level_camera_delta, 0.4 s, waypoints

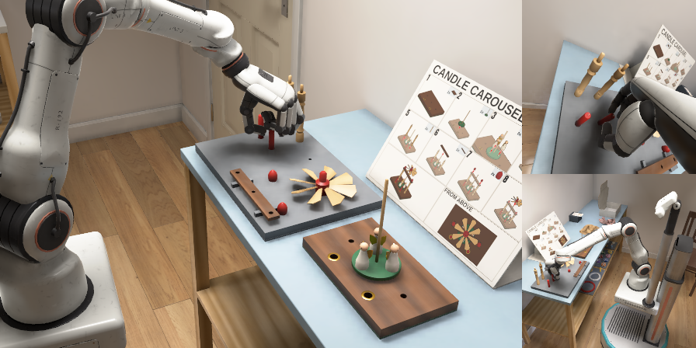R 29 733 1347, 0 100 0, 100 0 -8, 12, tips 24 43 154, 25 90 157, 9 61 105, -14 57 94, -30 56 85. Base. Camera 1609, 0 53 85, 100 0 0

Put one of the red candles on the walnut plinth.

R500500500500500500490t500506500i501491499m500500501r500500500l500500500 B500500500
